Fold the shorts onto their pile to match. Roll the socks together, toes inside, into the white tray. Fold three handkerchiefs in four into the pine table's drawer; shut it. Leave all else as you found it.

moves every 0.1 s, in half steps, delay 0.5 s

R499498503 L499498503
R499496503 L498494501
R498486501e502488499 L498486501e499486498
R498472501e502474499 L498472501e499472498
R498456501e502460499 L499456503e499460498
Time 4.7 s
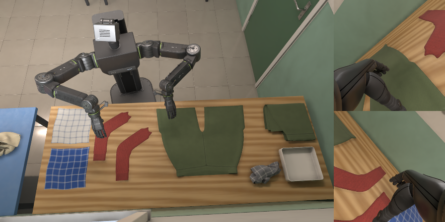C568 R408805346500600500524500403080t513490603i518589604m503590605r489590602l476588586e332761400 L505829383500600500476500597081t513510603i518411604m503410605r489410602l476412586e546783467

R499442503e502452499 L499442503e499452498
R499440503e502448499 L499440503e499448498
R499440503e502446499 L499440503e499446498
R498444501e502446499 L498444501e499446498
R498448501e502448499 L498448501e501448497
R498448501e502450499 L498448501e501448497
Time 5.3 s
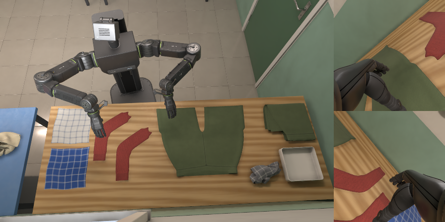C568 R408800346500600500524500403080t513490603i518589604m503590605r489590602l476588586e332755400 L505824383500600500476500597081t513510603i518411604m503410605r489410602l476412586e546777467

R499448503e502450499 L499448503e499450498
R499450503e502452499 L499448503e499450498
R499452503e502452499 L499452503e499452498
R499452503e501454497 L498452501e501452497
R498448501e501450497 L498450501e501450497
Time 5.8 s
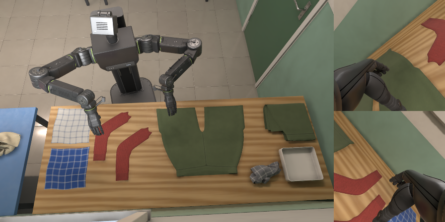C568 R408788346500600500524500403080t513490603i518589604m503590605r489590602l476588586e333746400 L505813383500600500476500597081t513510603i518411604m503410605r489410602l476412586e546768467

R498444501e501446497 L498444501e501446497
R498442501e502444499 L499442503e499444498
R498444504e502446499 L499444503e499446498
R498454504e501450497 L499452503e499448498
R499466503e501458497 L498466501e501456497
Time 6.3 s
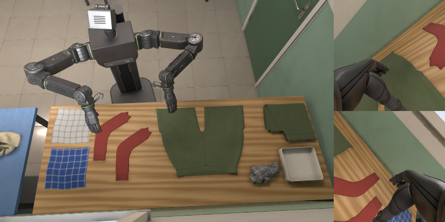C568 R408777346500600500524500403080t513490603i518589604m503590605r489590602l476588586e333734400 L505801383500600500476500597081t513510603i518411604m503410605r489410602l476412586e546755467

L498480501
hold
hold
hold
hold
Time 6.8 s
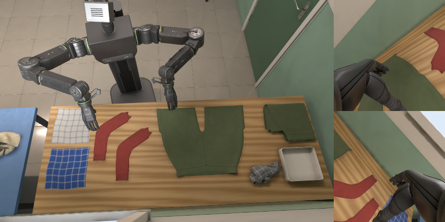C568 R408766346500600500524500403080t513490603i518589604m503590605r489590602l476588586e332723400 L505790383500600500476500597081t513510603i518411604m503410605r489410602l476412586e546744467

L499498503
B503501505
B509503513
R500498500 B515505523
B521507533
B527510543
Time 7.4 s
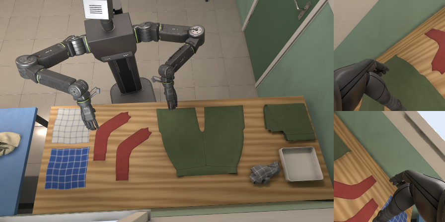C568 R408765346500600500524500403080t513490603i518589604m503590605r489590602l476588586e332721400 L505789383500600500476500597081t513510603i518411604m503410605r489410602l476412586e546743467

B532512551
B537514558
B541516565
B545518571
B548519575
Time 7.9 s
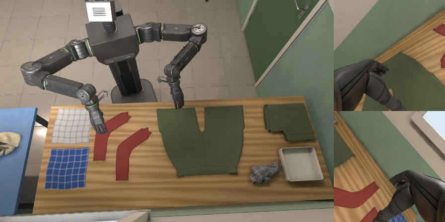C568 R423765339500600500532500405080t513490603i518589604m503590605r489590602l476588586e342721390 L517789384500600500468500595081t513510603i518411604m503410605r489410602l476412586e550743470

B550520579
B551521581
B552522583
B552522583
B551521582
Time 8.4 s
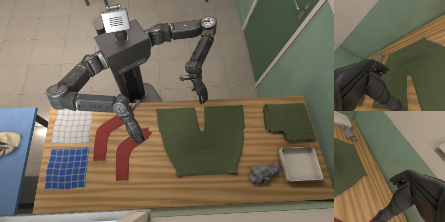C568 R478765326500600500556500417080t513490603i518589604m503590605r489590602l476588586e389721352 L557789394500600500445500583081t513510603i518411604m503410605r489410602l476412586e568743487

B549520579
B547519575
B544517570
B541516565
B537514558
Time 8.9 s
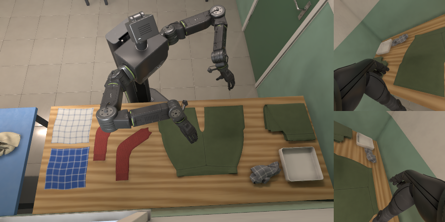C568 R537765329500600500576500435080t513490603i518589604m503590605r489590602l476588586e438721332 L595789416500600500424500565081t513510603i518411604m503410605r489410602l476412586e579743505

B532512550
B526510542
B521508533
B515505523
B509503513
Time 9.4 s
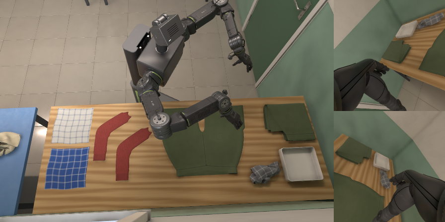C568 R591765346500600500590500457080t513490603i518589604m503590605r489590602l476588586e496721323 L624789445500600500410500543081t513510603i518411604m503410605r489410602l476412586e585743528

hold
hold
hold
hold
hold
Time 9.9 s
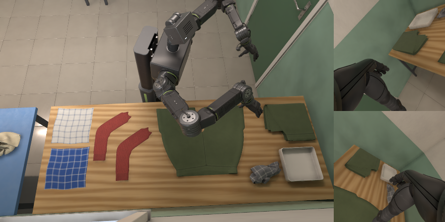C568 R615764360500600500595500469080t513490603i518589604m503590605r489590602l476588586e529721325 L635789462500600500405500531081t513510603i518411604m503410605r489410602l476412586e586743541

R501514486500506500500t500501500i500499500m500499500r500499500l500499500 L500510488500506500500t500499500i500501500m500501500r500501500l500501501
R496528470500510500500t500505502i500497501r500497500l500498501 L499518475500512500500t500495501i500503501m500502500r500503500l500502501
R493540450500516500500t500502501i500498501m500498500r500498500l500499501 L497528462500518500500t500498501i500502501r500502500l500501501
R492548441500518500500t500502501i500498501m500496500r500497500l500497502 L499532456500522500500t500498501i500502501m500503500r500503500l500502501
R493556431500520500500l500499501 L497538450500524500500
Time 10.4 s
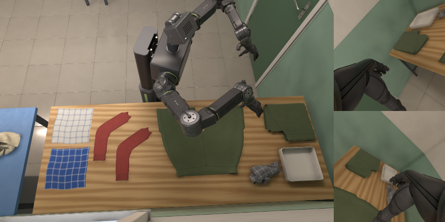C568 R615764360500600500595500469080t513490603i518589604m503590605r489590602l476588586e529721325 L635789462500600500405500531081t513510603i518411604m503410605r489410602l476412586e586743541

R493560427500520500500t500502500i500498500r500498500 L498540447499526498500t500498500i500502500m500503500r500502500
R492564423499522498500t500504501i500499500r500498500l500499500 L499544444499528498500t500495501i500501500m500501500r500502500
R492568418499524498500t500515502i500494501m500496500r500497500l500498501 L498546440499530498500t500485502i500505501m500503500r500503500l499500500
R492572415499526498500t500502500i500498500m500499500 L497548438500532500500t500498500i500502500l499500500
R493574413500528500500t500510501i500494501m500497500r500497500l500498501e494530490 L498550436498534501500t500493501i500507501m500504500r500503500l500501500e535512450
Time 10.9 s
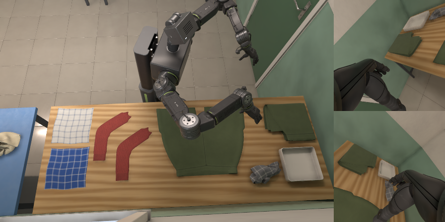C568 R615772352500600500592501461080t513493604i518586605m503587605r490587602l476585587e527724323 L635794456499600501409499541081t513508604i518414605m503413605r490413602l476415587e589743538

R491576414498530501500t500495498i500501499m500498500l500502499 L498554433498536501500t500507498i500500499m500502500e533516447
R491578414498530501500t500503500i500498500m500497500r500497500l500498501 L500556432497536499500t500499500i500501500m500502500r500503500l501500500e533516440
R491580416499532498500t501516500i500492501m500494500 L500556432499538498500t500485500i500507501m500505500l500499500
R493582420499534498500t500499500i500498500m500497500r500497500l500498501 L500558432499540498500t500499499i500502500m500503500r500503500l499500500
R493584424499536498500t500504500i500498500l500497501 L498558433499544498500t500495500i500504500
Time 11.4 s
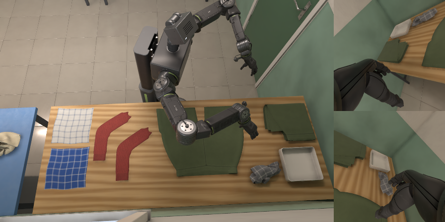C568 R614786335500600500584500446068t513501606i518581606m503583605r490583602l476583588e524732318 L635803443500600501420499560068t513498606i518418606m503417605r490417602l476419589e595746530

R494584429498536501500t499491499i500504499m500499500r500498500l501500500e523550500 L498560433497546499500t500508499i500496499m500502500r500502500
R496582437498538501500t500497499r500498500l500497501 L500560434497546499500t500502499i500498499m500501500r500502500l500501500
R496582444499540498500t500509499i500495500m500495500r500497500l500497501 L501560436497546499500t500492499i500503500m500504500r500503500l500502501
R496584451499536498500t500499499i500497500m500498500l500498501 L502562438499542498500t500501499i500501499m500502500
R495590458499530498500t500508500i500495500m500496500r500497500l500497501 L499566437499536498500t500497500i500503500m500502500r500503500l500502501
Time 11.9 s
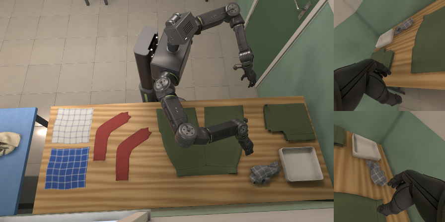C568 R613805315500600501567501426058t513506606i518577606m503578605r490579602l476581589e525740316 L636817427500600501442499582059t513495605i518424606m503422605r490421602l477421590e603751516

R497596462497526499500t500495500i500499500m500499500 L500572434499530498500t500503500i500502500m500502500
R498602466497524499500t500498500m500498500r500497500l500497501 L500580434499528498500t500499500i500503500m500503500r500503500l501502501
R498604471499524498500i500499500r500498500 L500582434499528498500t500496500m500501500
R498600473500524500500t500501500m500498500r500497500l500498500 L500580439499528498500t500499500m500502500r500502500l500502500
R499586479500520500500t500503500i500500499m500499500 L501568448497524499500t500495500i500503500m500502500r500502500l500502500
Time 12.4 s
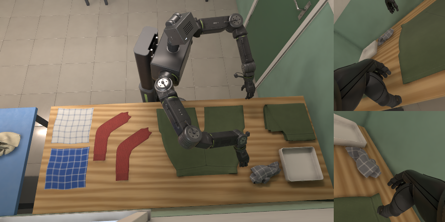C568 R612821304500600501547501412054t513508605i518575606m503575605r490576602l476578590e529748317 L636829415500600501469499595056t513493604i518424605m504425605r490424602l476422591e607757504

R498568485499516498500t501516499i500494500m500496500 L498554459498518501500t500501500i500502500
R499542494499510498500t500500499i500501500m500499500 L497534476500512500500
Rt500511499i500493500m500496500
Rt499492500i500501500m500501500 L499504498499502498500
hold
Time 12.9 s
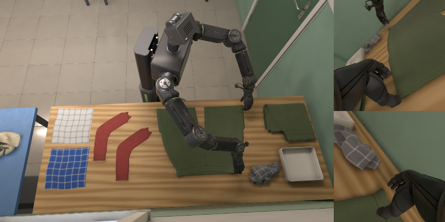C568 R612845295499600501529501404053t513507605i518573606m504572605r490572602l477574591e539762322 L637847399500600501491499600051t513492605i518428605m504427605r490427602l477426592e606775484

Rt500492500 L499498503
hold
R498498501
hold
L496496505
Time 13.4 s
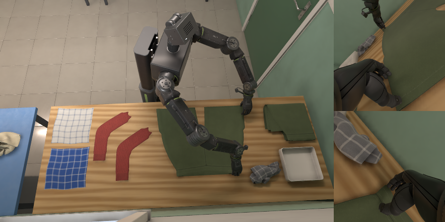C568 R612850294500600500525500403043t513513604i518569606m504570605r490571602l477574591e541766324 L637852396500600501496499600051t512492605i518429605m504428605r490428602l477426591e604779479

hold
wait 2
R499500503 L499500503
R498504504 L499504503
R499510506 L497508502
R499512506 L497512502
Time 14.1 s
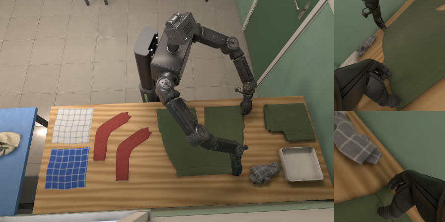C568 R612851294500600500525500403051t513507604i518571606m504571605r490571602l477574591e541766324 L637851396500600500496500600051t512492605i518429605m504428605r490428602l477426591e604779479

R499514506 L496512500
R497514507 L498514501
R498514508 L498514501
R497514507 L498512501e496506486
R499512506 L498510501
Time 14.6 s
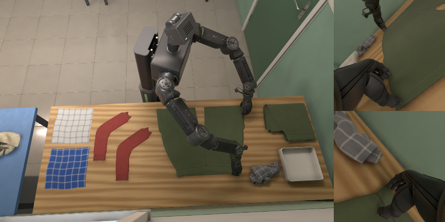C568 R612852294500600500525500403051t513507604i518571606m504571605r490571602l477574591e542766325 L637852396500600500496500600051t512492605i518429605m504428605r490428602l477426591e604780479

R498508504 L498508501
hold
R499508503 Li500499500
Rm500499500
hold
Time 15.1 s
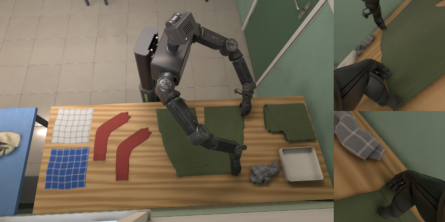C568 R612855295500600500525500403051t513507604i518571606m504571605r490571602l477574591e543768326 L637855396500600500496500600051t512493604i517429605m504429605r490428602l477426591e603782478

Ri500499500 Lt500499500
Ri500498500m500499501
Rt500504501r500496500l500496500 Lt500496500i500502500m500501500r500504500l500505500
R499506503t501513499i500494500m500497500r500495500l500495500 Lt501488500i500506500m500503500r500507500l500507500
Rt501521497i500490499m500495499 Lt501481498i500510499m500505499
Rt502523496i500489499m500494499l500498500 Lt501481498l500503500
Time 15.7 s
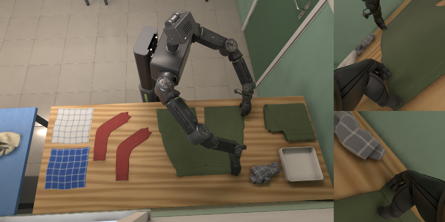C568 R612855295501600499525499403052t513507604i517572605m503572605r490571602l477574591e543769327 L637855396500600500496500600051t512493604i517430605m504429605r490428602l477426591e603782477

Rt502521495i500487498m500492499r500496500l500496500 Lt501481497i500512499m500507500r500504500l500504500
R498504504t501508498i500491499m500493500r500493500l500493500 L499504503t501491498m500506500r500506500l500506500
Rt500501501i500494500r500495500l500495500 L498502504t500497500i500506500m500504501r500505500l500504500
R498502504t499491503i500501501m500500501r500499500l500500501 Lt500507501i500500501m500499500r499500500l500499500
Rt498483503i500506501m500504501r500504500l500504500 Lt499514503i500495501m500496501r500495500l500495500
R498502504t498482502i500507501r500506500l501505500 Lt499515502i500494500m500496500r500493500l500494500
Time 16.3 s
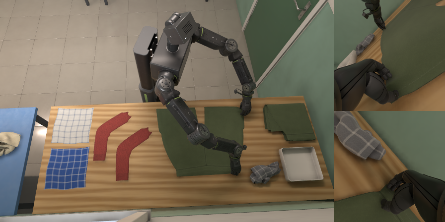C568 R612855295500600500525499403026t514527602i517565605m503567604r490567602l477568591e543769327 L637856396500600500496500600031t513478603i518436605m504434604r490435602l477433592e603782477

Rt499483502i500508501m500505501r500504500 Lt499513501i500493500
Rt500487501i500507501l500502500 Lt500511500i500494500m500498500
Rt500490501i501507501m500504502 Lt500509500
Rm500501500
Rt500499500i501502500r500498500l500497500 Lt500496500i500501500r500504500l500504500
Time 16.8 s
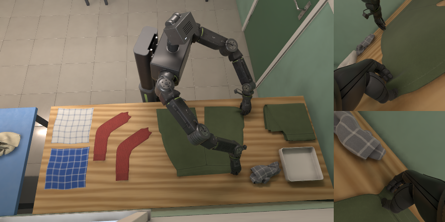C568 R612855295500600500525500403026t513523603i517561605m503563604r490564602l476566592e543769326 L637855396500600500496500600030t513479604i518438605m504436605r489437602l477435592e603782477

Rt501512499i500496499m500497499r500494500l500494500 Lt501485499i500506500m500503500r500506500l500505500
Rt502525495i500489498m500494499 Lt502474495i500511498m500506499
Rt503536489i499482496m500491498 Lt503469491i500515497m500508498
Rt504536485i499480495m500489498r500497500l500497500 Lt502475492i500515497m500509498r500504500l500504500
Rt502519493i500487497r500495500l500495500 Lt500492498i500508499m500505500r500505500l500505500
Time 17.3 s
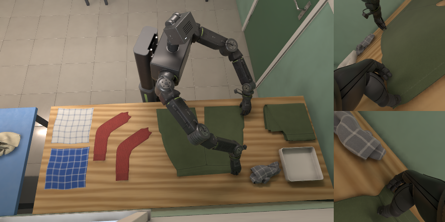C568 R612855296500600500525500403045t512508605i518565605m503568605r490566602l477568592e543769326 L637855396500600500496500600044t512490604i518434605m504433605r490434602l477432592e603782477

Rt500506498i500494499r500496500l500496500 Lt499502502i500504500r500504500
Rt499493504i500500501m500501501r500499500l500499500 Lt499510504i500499501m500499501r499500500l501500500
Rt498481507i500507502m500505502r500504500l500504500 Lt498518505i500495501m500497501r500496500l500496500
Rt498476507i500509502m500506502l500505500 Lt499519504i500493501m500496501r500495500
Rt498477505i501511502 Lt499517503i500493501
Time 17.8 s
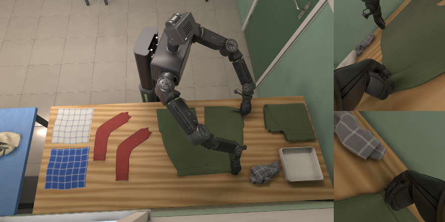C568 R612856295500600500525500403001t515541597i517552603m503558603r490560602l477562592e543769326 L637856396500600500496500600004t515461598i518446603m504442603r490440602l477438592e603782477

Rt499482502i501510501m500503501 Lt499513502i500493502m500497501
Rt499484501i501509501r500501500 Lt499510501i500494501
Ri500505500
Rt500490500i500499500
Ri499497500 Lt500503500m499500500
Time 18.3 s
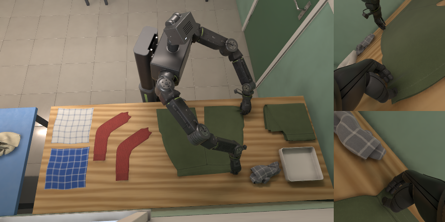C568 R612855296500600500525500403019t513526603i517556605m503560605r490561602l476562592e543769326 L637856396500600500496500600024t513477603i518442604m504440605r489439602l477437592e603782477

Rt501504500i500495500m500498500r500498500l500498500 Lt501499500i500499500r500504500l500503500
Rt501513499i500496499m500497499r500496500l500496500 Lt502484497i500507499m500504499r500506500l500505500
Rt501503500i500498500m500498500r500498500l500499500 Lt503469491i499515497m500508498
Rt501505500i500499500 Lt505459482i499521493m501512496
Rt501512498i500493499m500496499r500496500l501496500 Lt503472488i499516495m500510497r500504500l500504500
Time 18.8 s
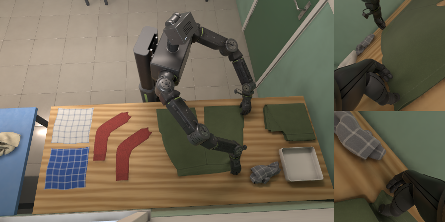C568 R612855295500600501525500403038t512512604i518563605m503562605r490562602l476563592e543769326 L637855396500600500496500600035t512486604i518439605m504438605r489438602l477437592e603782477

Rt500501501i500499500m500499500r500501500l501500500 Lt501491497i500510497m500506499r500505500l500505500
Rt501502500i500499500m500499500r500497500l500497500 Lt501495499i500509498m500504500r500504500
Rt501511498i500494499m500496500r500495500l500495500 Lt500504503i501504500m500500501r500499500l500499500
Rt502521493i499488497m500493498l500494500 Lt498514505i501497501m500496501r500495500l500495500
Rt502519494r500495500l500495500 Lt498517505i501494501m500495501r500494500l500494500
